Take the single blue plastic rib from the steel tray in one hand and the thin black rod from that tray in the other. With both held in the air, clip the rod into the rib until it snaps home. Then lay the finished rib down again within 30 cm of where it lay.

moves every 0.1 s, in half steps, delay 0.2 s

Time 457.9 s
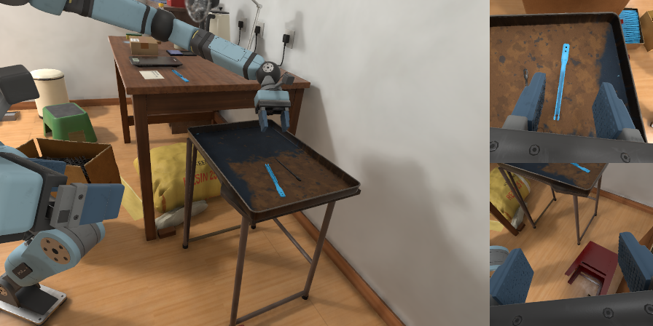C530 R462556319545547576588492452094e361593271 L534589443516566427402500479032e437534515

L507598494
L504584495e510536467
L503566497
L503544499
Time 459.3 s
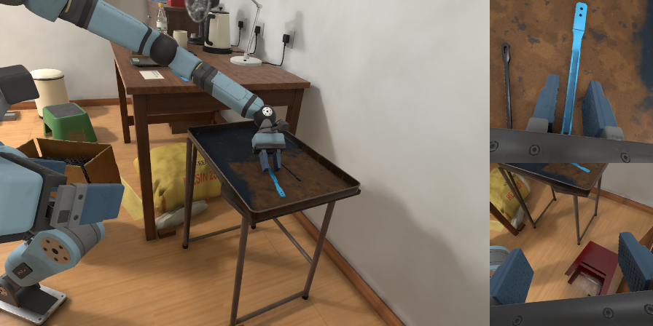C530 R462556319545547576588492452094e361593271 L536618442516566427402500478023e440548503

hold
L500496500
L500486500
L500472500
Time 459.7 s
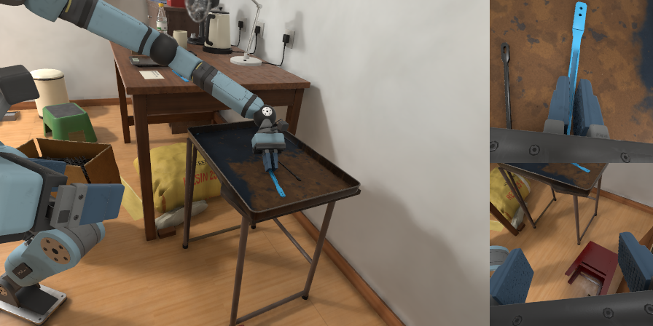C530 R462556319545547576588492452094e361593271 L536618442516566427402500478009e440548504

L500462500
L500462500
L500472500
L500484500
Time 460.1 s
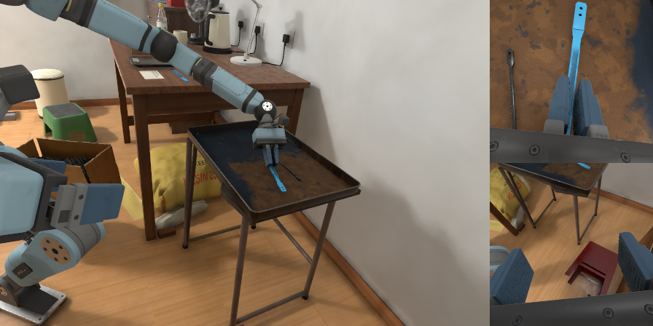C530 R462556319545547576588492452094e361593271 L536612442517566427402500478009e440544507

hold
hold
hold
R502504505500500500460 L494480489500506500500
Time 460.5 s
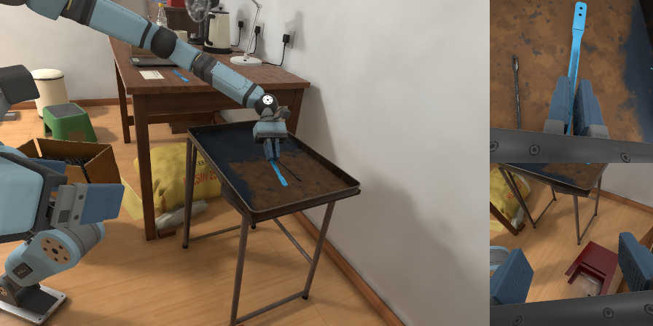C530 R462556319545547576588492452094e361593271 L536609442517566427402500478009e439543507

R506508511499500502460 L485460475500514500500
R512514523497500503460 L470450455500520500500
R518520532497500503460 L457450436500524500500e503478508
R522524539496500505469 L450454427500526500500e507480503
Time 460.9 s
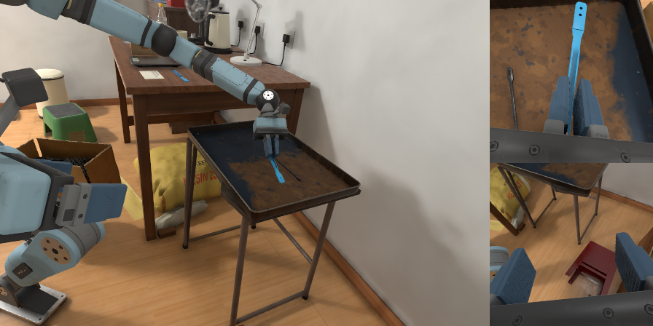C530 R464559323545549575588493453056e362593273 L531600434508566425401500489009e440541509

R523526541496500505500 L448460421499526502500e511488494
R523528541496500505500 L446466420499526502500
R522528543496500505500 L447468419498526499500
R523530546495500506500 L445472418498526499500
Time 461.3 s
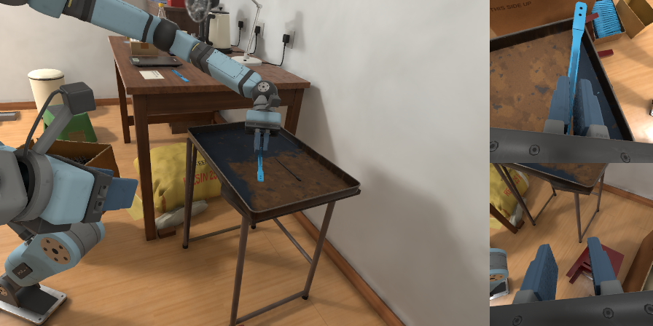C530 R469564331543552574588495453035e366592278 L520592419495566425400500507009e442538508

R526532549495500506500 L445474418499524502500
R528534550493500506500 L447474419499524502500e524500471
R527536552493500506500 L448476417500526500500
R530540555495500506500 L449478415500526500500
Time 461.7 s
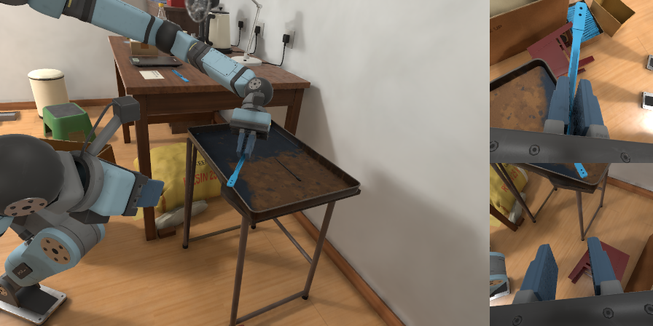C530 R476572343540558571588497453035e371591284 L507586399479566428404500528009e446538503

R530544560495500506500 L450482418500524500500
R527542556493500506500 L460486433500518500500
R523534546493500506500 L473492453498512499500
R517524530 L485496471498508499500
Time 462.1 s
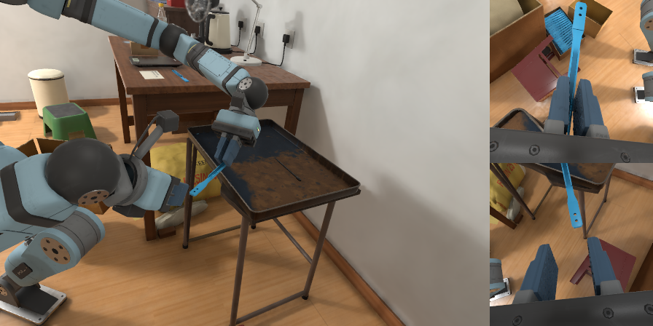C530 R482582355536563569589499454035e377590292 L497582383468566432410501543009e451540494

R510516518499502502500 L491498485500506500500
R503508508499502502500
L499500497
hold
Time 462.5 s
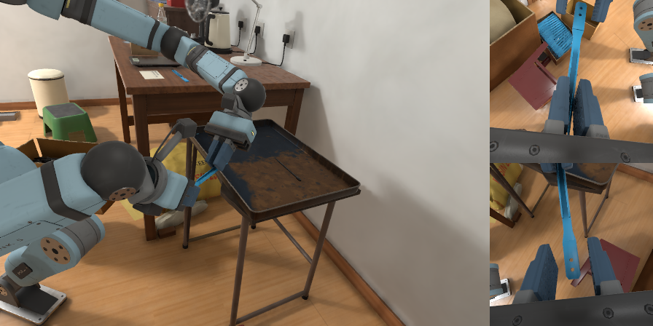C530 R484585359536564568588500453035e379589296 L495582380465566433411501546009e453541491

R500500500
R500500500500500500464
hold
hold
hold
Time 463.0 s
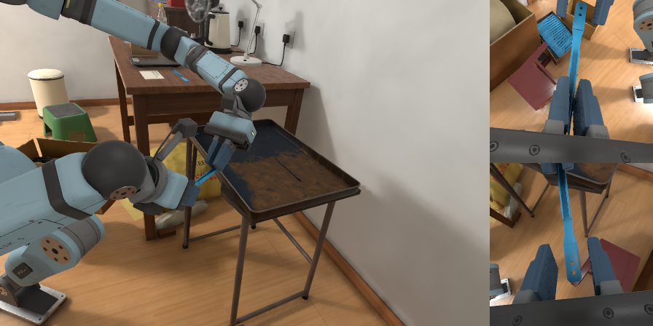C530 R484584359536564568588500453019e379589296 L495582379466566433411501546009e453541491

hold
hold
L500500500500500500540
L500500500500500500540
L500500500500500500540
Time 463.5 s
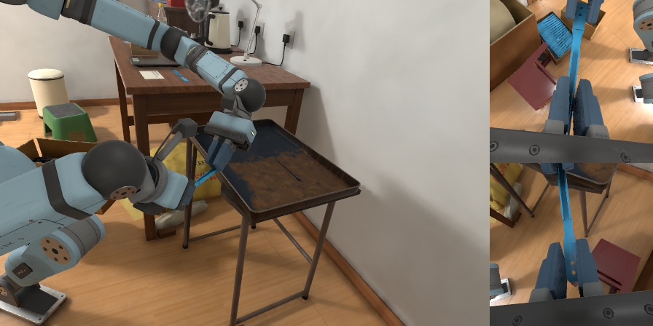C530 R484584359536564568588500453014e379589296 L495582379466566433411501546015e453541491

L500500500500500500534
hold
hold
hold
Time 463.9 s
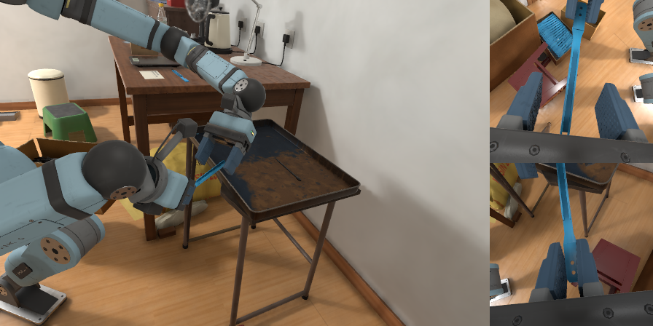C530 R484584359536564568588500453014e379589296 L495582379466566433411501546071e453541491

hold
L505492509500496500500
L513478524500490500500
L526470545500484500500e487474538
L537472568499478502500e479468550
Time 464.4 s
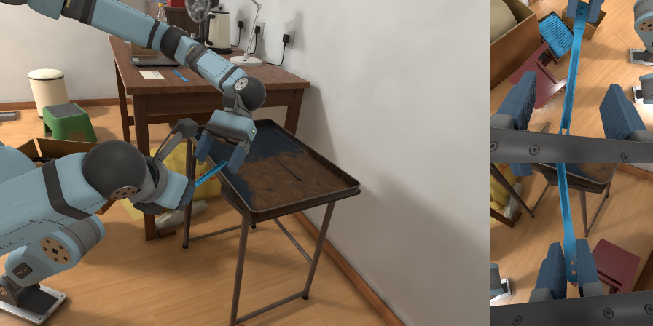C530 R484584359536564568588500453014e379589296 L496580382468566432410501543071e452540494

L544480582499474502500
L546488587500474500500
L546498587500474500500
L546506587500474500500
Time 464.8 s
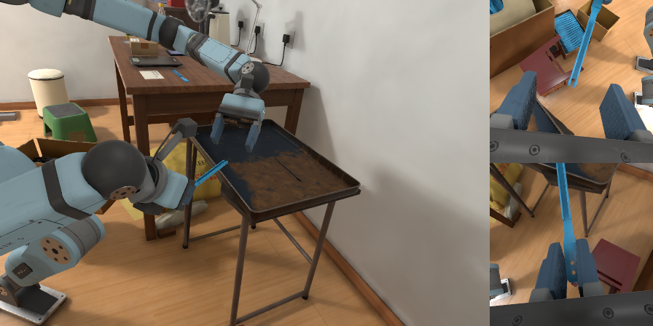C530 R484584359536564568588500453014e379589296 L506575399481565427403500526071e446534505

L546510587500474500500
L546512587500474500500
L546516587500474500500
L544518586500474500500e479486526
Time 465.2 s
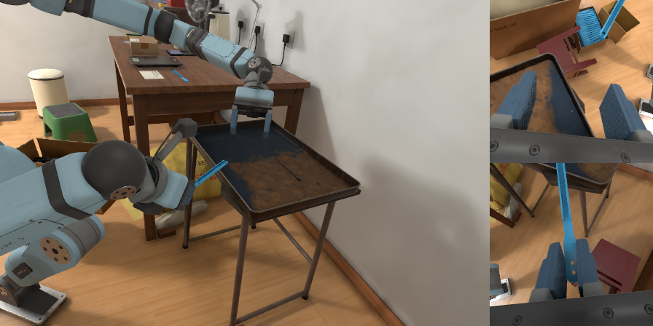C530 R484584359536564568588500453014e379589296 L516577418496565424400500506071e439531513

L546522587500474500500e481486522
L547524585500474500500
L545528584500474500500
L542534585500474500500
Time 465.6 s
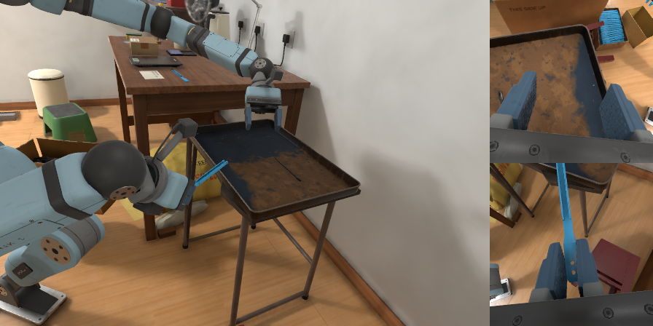C530 R484584359536564568588500453014e379589296 L526581437511565425401500486071e435529518

L543536583501472498500
L540542580503472499500
L536544569500476500500
L528544550500480500500
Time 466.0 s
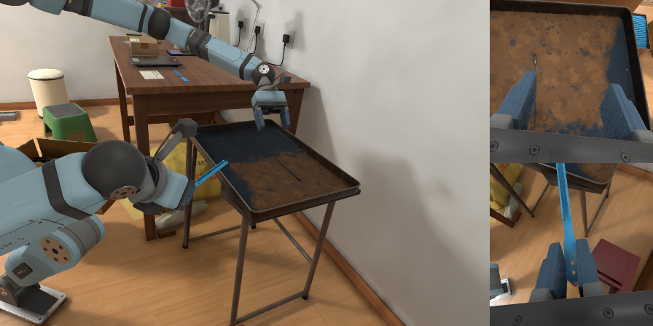C530 R484584359536564568588500453014e379589296 L536589456526565429406500466071e433531519

L518538532500486500500
L509528515500490500500
L502518505
hold
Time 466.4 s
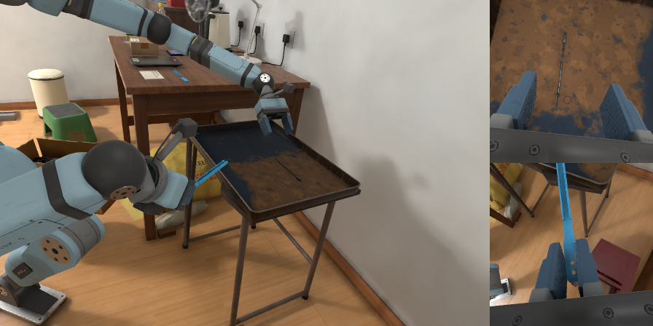C530 R484584359536564568588500453014e379589296 L541598464534565432411500455071e433535518

hold
hold
hold
L505516498500500500460e508500493
L508536497500498500460e509516484
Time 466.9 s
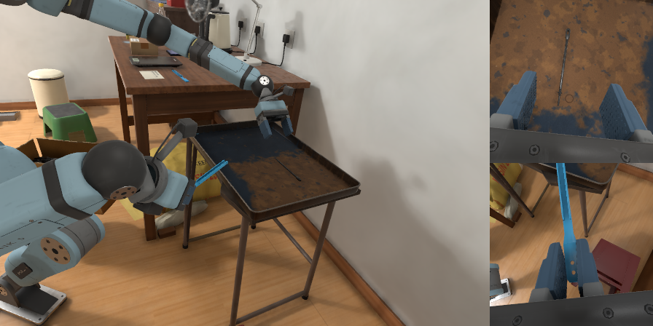C530 R484584359536564568588500453014e379589296 L541599464534565432411500454071e433535518

L510556498500498500466e511530476
L508566497
L508558497
L505546498
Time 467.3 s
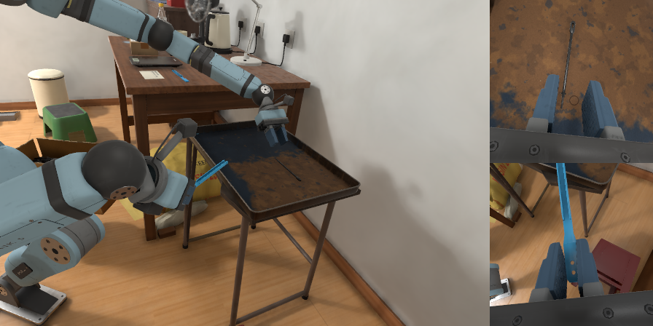C530 R484584359536564568588500453014e379589296 L543611464535565432411500454029e436541513

L504532500
L501522498
L500514500503498499500
L500508500
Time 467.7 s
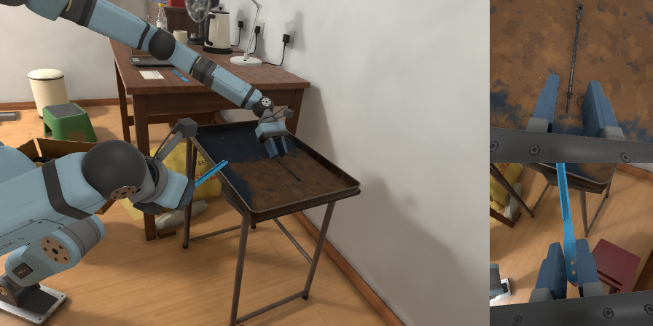C530 R484584359536564568588500453014e379589296 L543618463535565433411500454029e437546509

L500502500500500500500
hold
hold
L500502500500500500472
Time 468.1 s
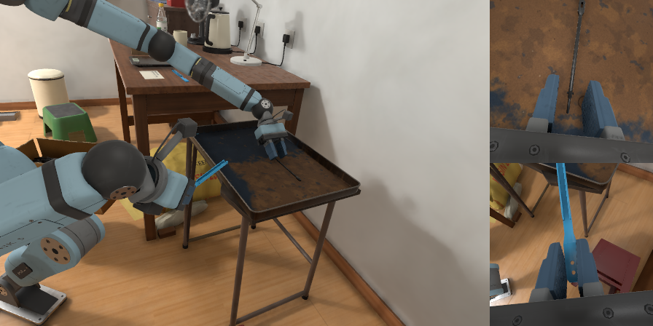C530 R484584359536564568588500453014e379589296 L543618463536565433412500453029e437546508

hold
hold
hold
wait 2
L501498498
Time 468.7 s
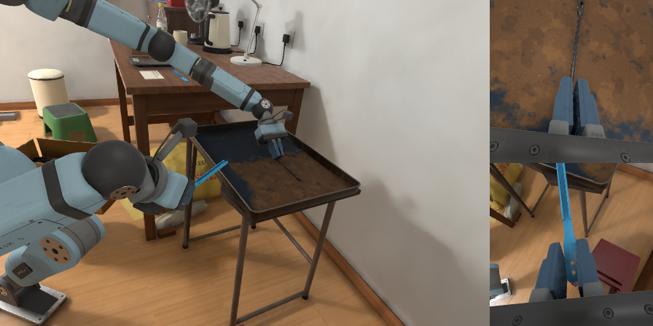C530 R484584359536564568588500453014e379589296 L543618463535565433412500453003e437546508

L501490498
L500478500
L499464502
L501458503
L500468500
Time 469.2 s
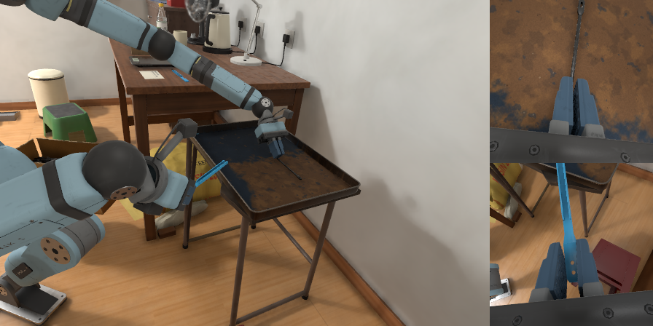C530 R484584359536564568588500453014e379589296 L543615463536565433412500453003e436544511

L500480500
L501490498
hold
hold
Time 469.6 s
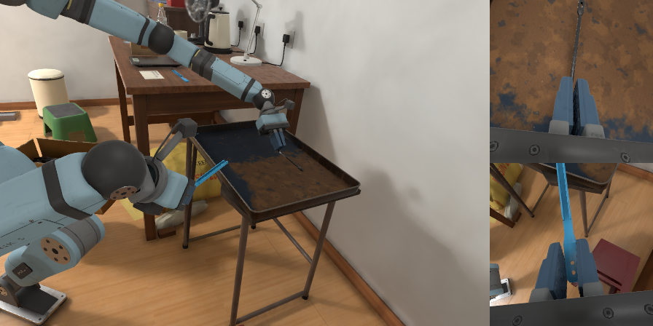C530 R484584359536564568588500453014e379589296 L543609463536565433412500453003e436541513

L496478494500508500500
L490454484500516500500
L477438463500522500500
L464436444498528499500e500466515
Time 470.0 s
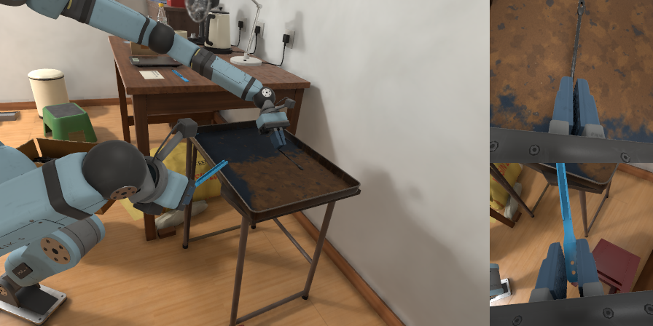C530 R484585359536564568588500453014e379589296 L543605462533565432410500457003e436539514

L457442430497532501500
L453448424497532501500
L451456420497532501500
L451460418498532499500
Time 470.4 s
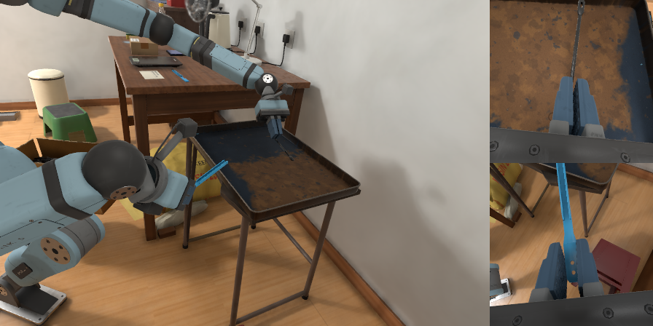C530 R484584359536564568588500453014e379589296 L533591447515565425402500480003e436533516

L450464416498530499500
L450468416497530501500
L450472416497530501500
L451476414498530499500e524502476
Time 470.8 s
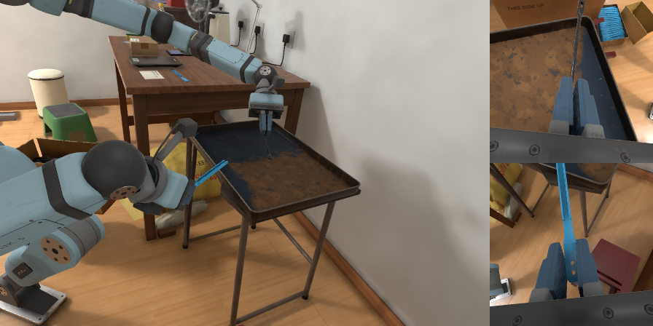C530 R484584359536564568588500453014e379589296 L522582429498564423400500503003e438533514

L451480414498530499500e529500471
L453482415499530502500e529508465
L452488412499530502500
L454494413498528499500
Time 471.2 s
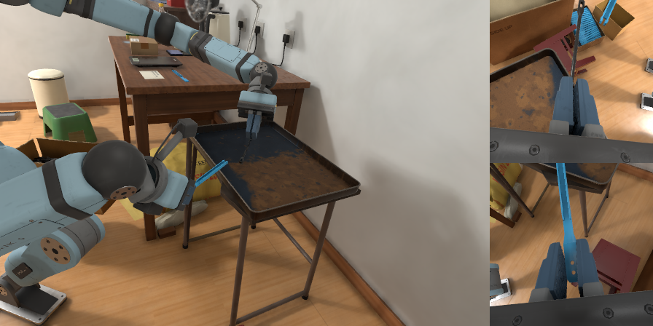C530 R484584359536564568588500453014e379589296 L511577410480563425404500526003e444534508

L463500426498524499500
L473504444500518500500
L483508461500512500500
L489506475498506499500
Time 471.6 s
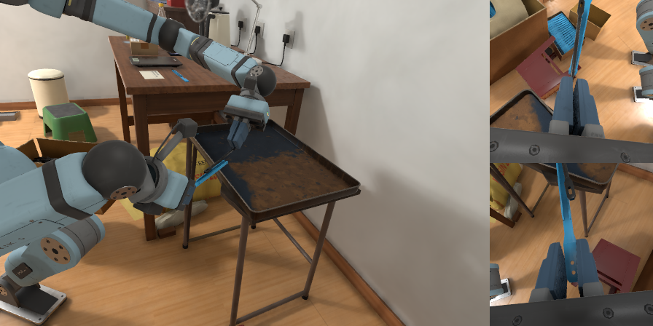C530 R484584359536564568588500453014e379589296 L502577393466563430410501544003e450538498

L496504489
hold
hold
hold
